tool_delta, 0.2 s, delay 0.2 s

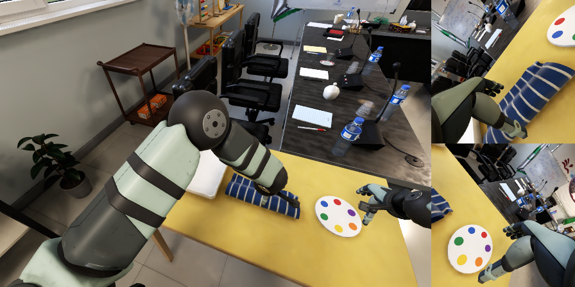R 428 520 259, 0 100 0, 37 0 93, 81, tips 13 -10 103, 18 89 104, 3 89 106, -11 90 102. L 178 592 349, -1 100 -3, -39 -3 -92, 81, tips 12 9 104, 18 -87 105, 3 -87 105, -11 -88 102. Base. Camera 663, 0 71 70, 100 0 0

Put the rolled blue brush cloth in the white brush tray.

R500500500t500500500i500500500m500500500r500500500 L489501507504498497499t500500500i500500500m500500500r500500500
